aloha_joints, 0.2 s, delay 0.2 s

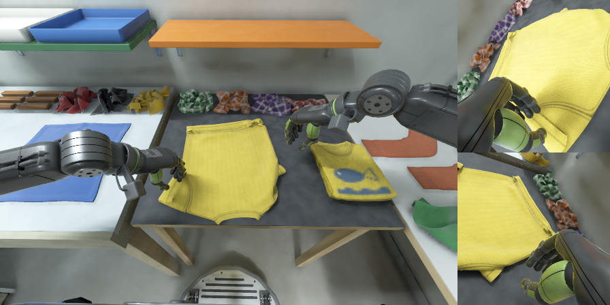R joints 95 63 -88 116 87 -58 13, 459 -187 109, 0 0 -100, 74 68 0, 19, tips 15 29 124, 21 62 125, 4 64 125, -13 63 122, -28 66 109. L joints 81 69 -84 140 66 -59 34, 357 162 53, 0 1 -100, -75 66 0, 23, tips 15 -27 124, 21 -65 125, 4 -65 125, -13 -65 122, -28 -68 110. Torso joints 327. Base. Camera 99 1 472, 66 1 -75, 2 -100 0
[1.406, 1.213, -1.459, 2.439, 1.155, -1.035, 0.591, 0.24, 0.015, -0.027, 0.124, 0.021, -0.065, 0.125, 0.004, -0.065, 0.125, -0.013, -0.065, 0.122, -0.028, -0.068, 0.110, 1.651, 1.097, -1.532, 2.028, 1.520, -1.017, 0.224, 0.20, 0.015, 0.029, 0.124, 0.021, 0.062, 0.125, 0.004, 0.064, 0.125, -0.013, 0.063, 0.122, -0.028, 0.066, 0.109, 0.327, 0.000, 0.000, 0.000]

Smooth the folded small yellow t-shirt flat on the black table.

[1.452, 1.114, -1.460, 2.344, 1.079, -1.116, 0.796, 0.11, 0.016, -0.037, 0.122, 0.021, -0.057, 0.125, 0.004, -0.061, 0.124, -0.013, -0.060, 0.122, -0.028, -0.063, 0.110, 1.650, 0.960, -1.559, 1.969, 1.306, -1.035, 0.553, 0.04, 0.016, 0.042, 0.121, 0.021, 0.054, 0.123, 0.004, 0.059, 0.124, -0.013, 0.061, 0.122, -0.028, 0.063, 0.109, 0.327, 0.000, 0.000, 0.000]
